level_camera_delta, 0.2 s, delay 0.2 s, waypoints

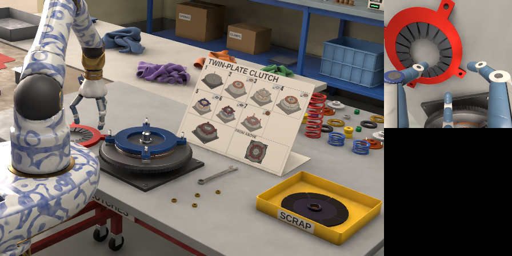R -287 756 1895, -1 100 -1, 100 1 9, 85, tips 0 -51 146, 44 25 146, -43 25 147. Base. Camera 822, 2 37 93, 100 -6 0

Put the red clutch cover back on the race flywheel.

R505527501500501500501t500500500i500500500m500500500 B500500500
